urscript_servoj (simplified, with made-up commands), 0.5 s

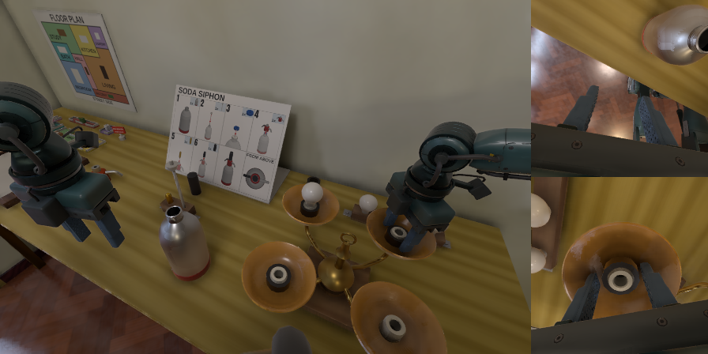R joints 110 50 -121 108 -82 72 132, 441 -236 133, 1 0 -100, -98 -21 -1, 54. L joints 116 77 -107 130 -80 93 -133, 330 302 209, 0 0 -100, -9 -100 0, 54. Torso joints 351. Base. Camera 114 8 530, 77 7 -63, 9 -100 0
right: servoj([1.9278, 0.8700, -2.1084, 1.8926, -1.4394, 1.2500, 2.3040])
right: rq_move(130)
left: servoj([2.0193, 1.3440, -1.8628, 2.2710, -1.4017, 1.6213, -2.3130])
left: rq_move(131)
set_torso([0.351])
set_base([0.000, 0.000, 0.0000])

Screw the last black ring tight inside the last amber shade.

right: servoj([1.9893, 0.9019, -2.0733, 1.9069, -1.3891, 1.3260, 2.2520])
left: servoj([2.0032, 1.2739, -1.8477, 2.1413, -1.4455, 1.6226, -2.2736])
left: rq_move(105)
set_base([0.000, 0.000, -0.0002])
